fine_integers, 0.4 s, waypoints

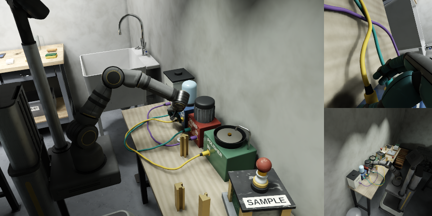R 521 118 55, 33 11 -94, -31 95 0, 45, tips 13 10 104, 18 68 105, 4 68 105. Base. Camera 126 -923 766, 25 83 -50, 95 -32 -5
52060,11781,5521,-4328,27565,830,4485,1284,1045,10443,1806,6797,10542,369,6783,10521,0,0,0

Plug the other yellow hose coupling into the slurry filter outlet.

45904,11800,13252,-2145,27388,371,4489,1293,1055,10445,1807,6775,10541,374,6791,10517,-15,-3,1
